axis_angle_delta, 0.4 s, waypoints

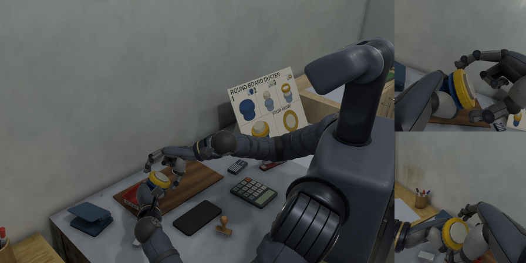R 539 30 973, 33 41 -85, 92 5 39, 76, tips 15 1 124, 24 92 126, 6 91 126, -10 42 57, -22 41 51. L 545 3 923, -6 -97 -25, -99 10 -12, 0, tips 16 -46 121, 24 -56 122, 5 -41 117, -10 -44 56, -22 -42 51. Camera -23 788 1678, 43 -75 -50, -86 -51 1

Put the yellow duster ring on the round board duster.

right position: 0.0 0.1 0.0; rotation: -0.32 -0.41 0.85 46.3; gripper: 7.5; thumb: 0.0 0.1 0.0; middle: 0.0 0.0 -0.1; ring: 0.0 -0.1 0.6; little: 0.1 -0.2 0.6
left position: -1.0 0.2 -0.2; rotation: 0.30 0.41 -0.86 13.3; thumb: -0.3 -1.0 -0.4; index: -0.2 0.5 -0.1; middle: 0.0 0.1 0.0; ring: 0.0 0.1 0.0; little: 0.0 0.0 0.0
